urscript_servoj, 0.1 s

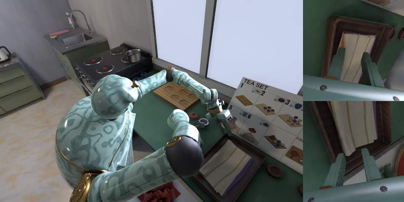R joints 140 -4 -116 106 -119 106 -155, 497 -31 863, 41 -43 -80, 55 -59 60, 30. L joints 112 42 -94 99 102 -60 119, 653 112 863, 41 -45 -80, 55 -57 60, 30. Torso joints 149. Base. Camera 383 -393 1519, -12 76 -64, 99 6 -12
servoj([2.4404, -0.0767, -2.0277, 1.8478, -2.0724, 1.8571, -2.7063]) # right
rq_move(186) # right
servoj([1.9592, 0.7341, -1.6418, 1.7229, 1.7744, -1.0464, 2.0706]) # left
rq_move(186) # left
set_torso([0.149])
set_base([0.000, 0.000, 0.0000])

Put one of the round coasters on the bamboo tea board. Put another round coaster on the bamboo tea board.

servoj([2.4401, -0.0733, -2.0262, 1.8449, -2.0708, 1.8566, -2.7066]) # right
servoj([1.9632, 0.7341, -1.6434, 1.7251, 1.7758, -1.0520, 2.0747]) # left
set_base([0.000, 0.000, -0.0006])
